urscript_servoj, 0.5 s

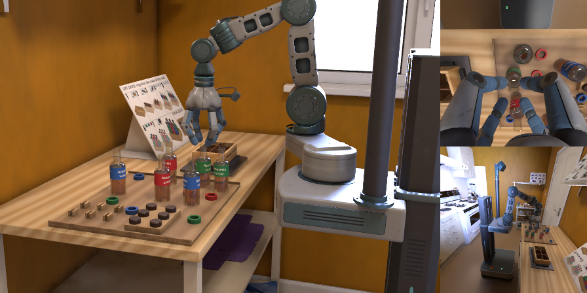R joints 58 -66 0 122 0 58 -39, 441 -102 961, 0 0 -100, 69 72 0, 38, tips 0 -28 157, 28 0 157, 0 28 157, -28 0 157. Torso joints 570. Base. Camera -69 1365 1331, 29 -93 -25, -95 -30 1
servoj([1.0165, -1.1480, -0.0060, 2.1367, 0.0007, 1.0113, -0.6724])
rq_move(195)
set_thumb([0.000, -0.028, 0.157])
set_index([0.028, 0.000, 0.157])
set_middle([0.000, 0.028, 0.157])
set_ring([-0.028, 0.000, 0.157])
set_torso([0.570])
set_base([0.000, 0.000, 0.0000])

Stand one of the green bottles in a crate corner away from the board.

servoj([1.0162, -1.1452, 0.0435, 2.1829, 0.0018, 0.9129, -0.6753])
rq_move(198)
set_thumb([0.000, -0.026, 0.157])
set_index([0.025, 0.000, 0.157])
set_middle([0.000, 0.026, 0.157])
set_ring([-0.026, 0.000, 0.157])
set_base([0.000, 0.000, 0.0004])
